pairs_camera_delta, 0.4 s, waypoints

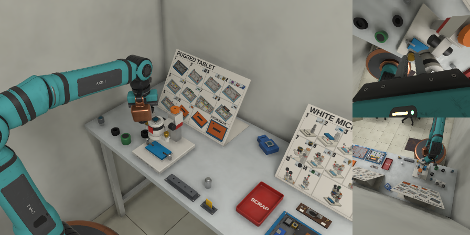R -118 6 1243, 8 81 57, 100 -8 -3, 19. Base. Camera 934, -3 -78 -62

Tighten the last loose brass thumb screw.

position x=+0 y=+0 z=+1 rotation rx=+0.5 ry=+0.8 rz=+0.6 grip=+15 | base forward=+0 left=+0 turn_left=+0.0
